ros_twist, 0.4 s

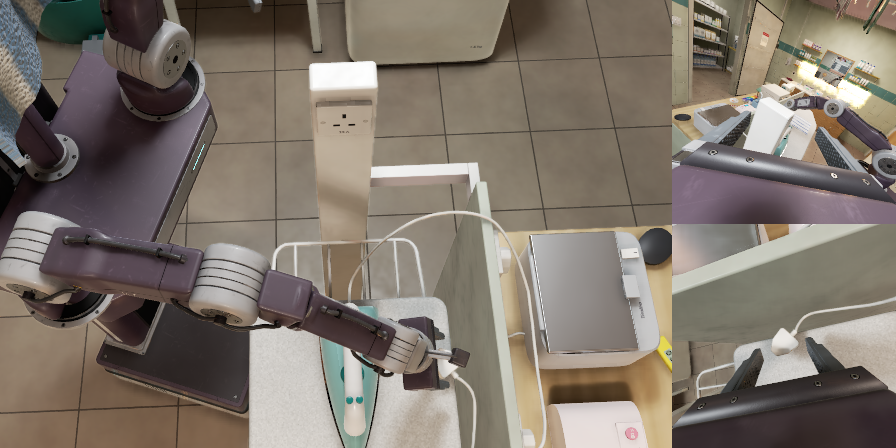R 646 -91 951, 33 22 -92, 34 -94 -10, 73. L 280 283 1357, 65 -73 -22, -71 -68 17, 110. Camera 563 -398 2196, -12 37 -92, 96 29 -1

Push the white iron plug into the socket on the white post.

right_twist: {linear: {x: 0.015, y: 0.006, z: -0.066}, angular: {x: 0.03, y: -0.01, z: 0.02}}
right_gripper: {position: 0.073}
left_twist: {linear: {x: 0.001, y: 0.000, z: 0.000}, angular: {x: 0.00, y: 0.00, z: 0.00}}
left_gripper: {position: 0.110}
